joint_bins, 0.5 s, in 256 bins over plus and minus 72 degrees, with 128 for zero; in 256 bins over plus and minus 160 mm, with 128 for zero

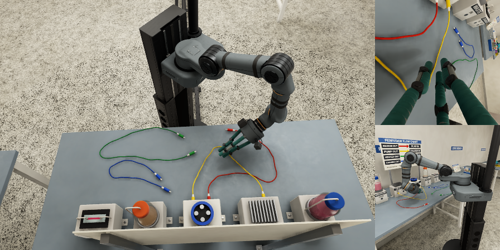R joints 4 -8 60 113 -79 70 -136, 451 -218 78, -32 -77 -56, 11 -61 78, 22. Torso joints 935. Base. Camera 668 -635 1122, -37 35 -86, 74 67 -5

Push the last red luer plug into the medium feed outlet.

118 131 128 112 160 138 133 44 128 128 128 128
